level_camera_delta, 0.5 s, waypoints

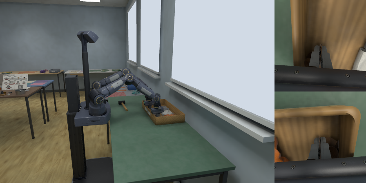R 199 662 1488, 8 100 3, -97 8 -24, 3. L 140 662 1717, 8 100 3, 96 -9 25, 4. Base. Camera 688, 0 25 97, 100 0 0

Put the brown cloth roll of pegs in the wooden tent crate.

R502499501500500500521 L502500500500500500520 B500500500
